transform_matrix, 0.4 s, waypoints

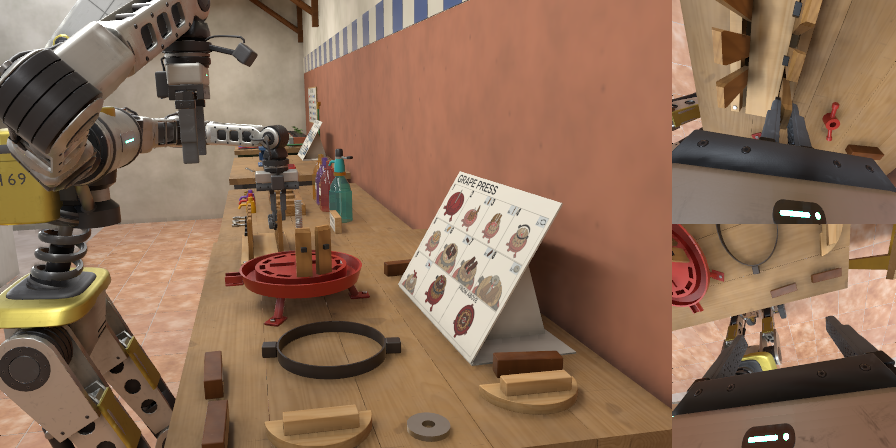R 260 -270 372, 0 0 -100, 0 -100 0, 110. L 398 376 135, 0 0 -100, 100 1 0, 11. Base. Camera 349 -1135 445, 13 97 -22, 99 -14 -3
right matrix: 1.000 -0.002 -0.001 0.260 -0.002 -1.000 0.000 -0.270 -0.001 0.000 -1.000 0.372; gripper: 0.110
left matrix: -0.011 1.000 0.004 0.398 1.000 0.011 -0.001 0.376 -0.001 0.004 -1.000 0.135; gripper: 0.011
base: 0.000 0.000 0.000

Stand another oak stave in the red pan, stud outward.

right matrix: 1.000 -0.002 -0.001 0.260 -0.002 -1.000 0.000 -0.270 -0.001 0.000 -1.000 0.373
left matrix: -0.169 0.986 0.000 0.383 0.986 0.169 -0.003 0.320 -0.003 0.000 -1.000 0.211; gripper: 0.000
